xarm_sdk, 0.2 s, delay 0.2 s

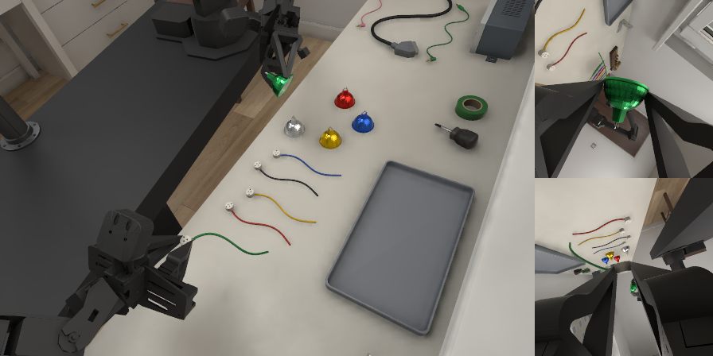R 333 -114 898, -3 86 -51, -99 3 10, 16. L 360 207 953, 38 -89 -24, 40 -7 91, 49. Camera 602 -264 1366, -34 51 -79, 90 41 -12
right.set_servo_cartesian([332.6, -113.6, 897.9, 168.7, 58.7, -101.5])
right.set_gripper_position(208)
left.set_servo_cartesian([359.5, 207.3, 953.0, 104.4, 19.4, 27.9])
left.set_gripper_position(626)

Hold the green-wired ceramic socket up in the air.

right.set_servo_cartesian([332.5, -91.7, 937.0, 166.2, 57.8, -102.3])
right.set_gripper_position(79)
left.set_servo_cartesian([363.8, 148.6, 992.4, 93.2, -7.4, 19.8])
left.set_gripper_position(497)
